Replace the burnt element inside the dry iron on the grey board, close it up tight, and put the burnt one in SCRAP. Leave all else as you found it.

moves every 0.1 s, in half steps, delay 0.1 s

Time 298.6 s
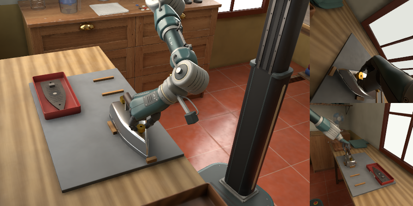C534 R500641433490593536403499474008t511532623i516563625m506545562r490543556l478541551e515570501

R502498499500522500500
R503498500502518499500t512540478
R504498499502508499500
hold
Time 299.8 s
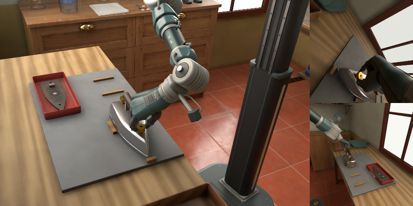C534 R500641433487593535406499466010t512530624i516565625m506545562r490543556l478541551e513570503

Rt499498499i500501499
Rt500493500i500504500m500500502r500499501l500499501
R503498500t502491501i499509501m500499506r500499502l500499504
Rt503494501i499507501m500498507r500498506l500499503
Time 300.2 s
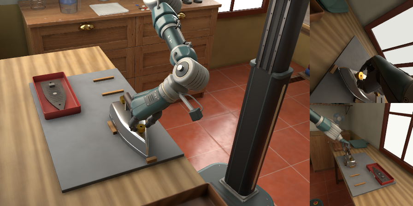C534 R500641433486593535406500465017t511525623i516569625m506545564r490542556l478541552e512570503

Rt503497500i499502500m500499507r500499504l501499506
Ri500498500m500500506l501499504
Rt502500500r500498503l501499504
Rt501497501i500502500r500498503
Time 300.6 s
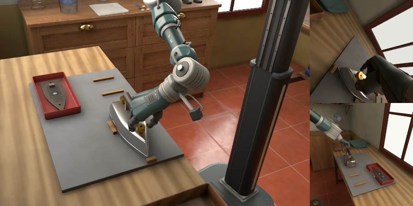C534 R500641433486593535406500465022t514521624i515573626m506543573r490541561l478539558e512570503

R502494499t501491501i500509500r500499503
R502486499t500489500i499511500m500500501
R503476500i500508500r500501501
R504468502r500501501
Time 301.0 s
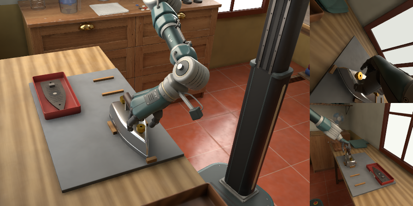C534 R500639433486593535406500465036t515512625i515582626m506543574r490539565l479539559e511569503

R506454505498500501500r500501501
R509444508495498504500t500498500i500502500
R515436517489494505500t500495500i500505500
R521432525486490508500i500505500e464484539
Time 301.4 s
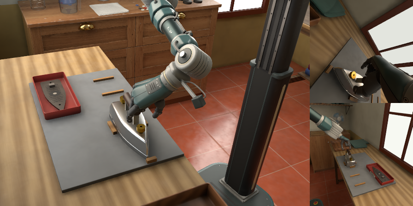C534 R501629434485593532407497464041t515509624i515585626m506543574r490540566l479539559e507567508

R526428535480488510500e461482548
R532426541477486512500
R534426542475486513500
R535430541475486513500
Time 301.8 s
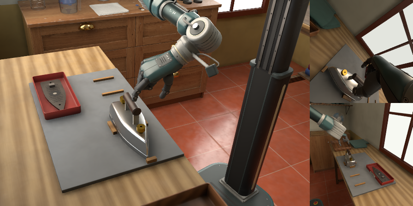C534 R505616440477596518411486457046t515505624i515589626m506543574r490540566l479539559e501565516

R530440535478488511500
R526452528484488509500
R517468520488492507500e488488521
R513478511491496504500
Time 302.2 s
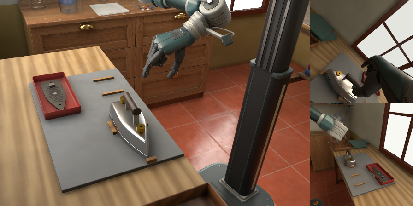C534 R511602447468595499417471452046t515505624i515589626m506543574r490540566l479539559e497562526

R506490505497498502500
hold
hold
hold
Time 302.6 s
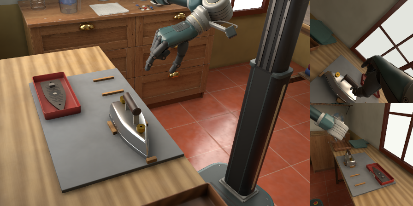C534 R511600448466594496418469452046t515505624i515589626m506543574r490540566l479539559e496562527

hold
hold
hold
hold
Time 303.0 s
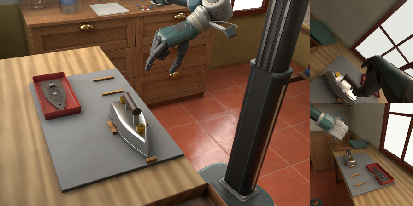C534 R511600448466594496418469452046t515505624i515589626m506543574r490540566l479539559e496562527

hold
hold
hold
hold
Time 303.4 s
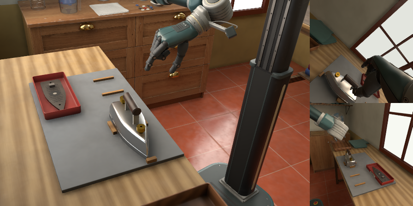C534 R511601448466594496418469452046t515505624i515589626m506543574r490540566l479539559e496562527

done
